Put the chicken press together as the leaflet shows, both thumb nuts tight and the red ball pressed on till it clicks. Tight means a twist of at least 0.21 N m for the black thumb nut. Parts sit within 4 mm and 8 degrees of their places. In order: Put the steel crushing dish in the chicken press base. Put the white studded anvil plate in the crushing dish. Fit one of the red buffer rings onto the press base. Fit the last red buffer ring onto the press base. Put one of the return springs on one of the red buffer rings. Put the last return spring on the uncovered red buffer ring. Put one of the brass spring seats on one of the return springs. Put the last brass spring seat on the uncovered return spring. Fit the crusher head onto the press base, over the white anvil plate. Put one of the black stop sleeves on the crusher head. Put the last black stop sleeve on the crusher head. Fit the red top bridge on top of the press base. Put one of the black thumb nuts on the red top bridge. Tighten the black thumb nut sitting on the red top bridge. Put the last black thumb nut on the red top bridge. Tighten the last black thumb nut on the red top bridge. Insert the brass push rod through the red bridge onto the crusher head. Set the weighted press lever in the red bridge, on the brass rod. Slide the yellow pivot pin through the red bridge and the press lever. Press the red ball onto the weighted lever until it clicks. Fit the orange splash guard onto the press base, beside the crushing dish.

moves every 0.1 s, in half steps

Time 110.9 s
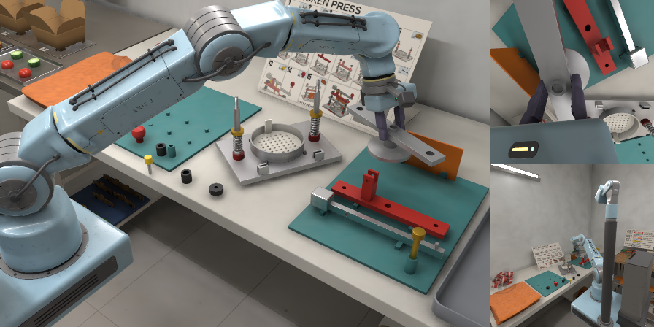C536 R565646475517594470411502455036e485588455

R404436529500574500500
R399452531500578500500
R393458533500582500500
R393458533500582500500
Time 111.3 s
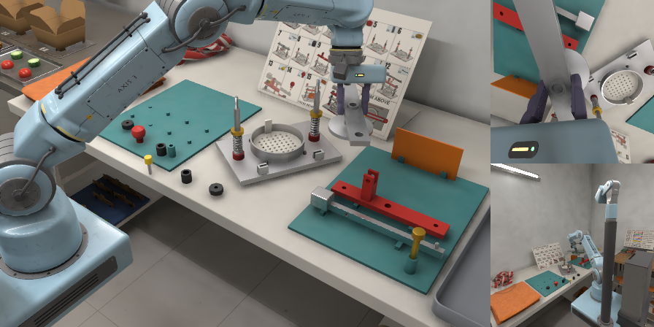C536 R543636482497594467401501513036e475575460

R394458536500582500500
R393458538500582500500e455450501
R393460538500582500500
R397460535500582500500
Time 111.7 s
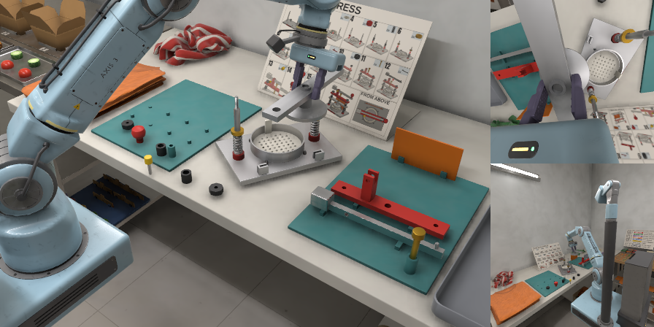C536 R520628490478595476427500568036e465564461

R407462533500572500500
R420468528500562500500
R443476522500546500500
R464484514499528502500
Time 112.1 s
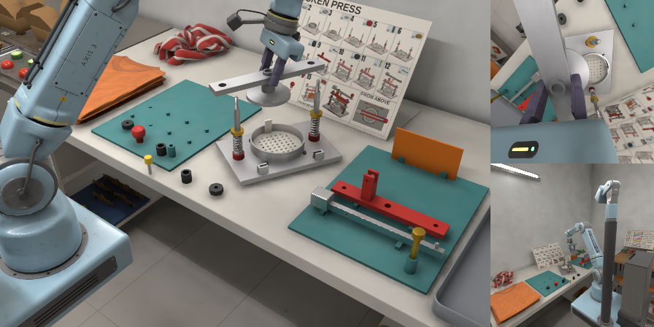C536 R505622495470595487461500592036e454555459

R486492507499514502500
R496496503
hold
hold
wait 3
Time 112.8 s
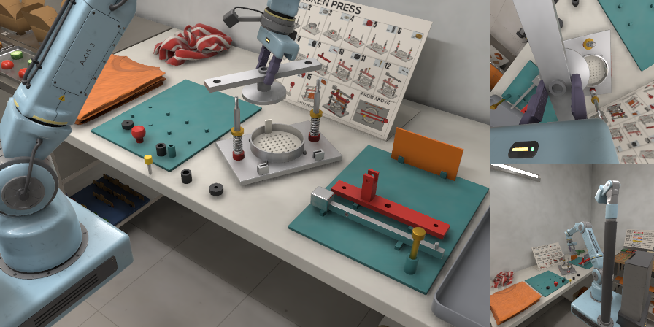C536 R504622496469594488464500593036e453554459

R506506512
R511518528
R520532547
R526540561
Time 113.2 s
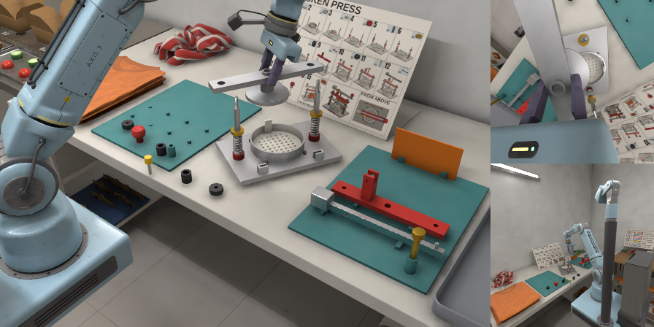C536 R506626502469594488464500593036e457558463

R530544567499500502500
R527546564
R519538544
R510530525
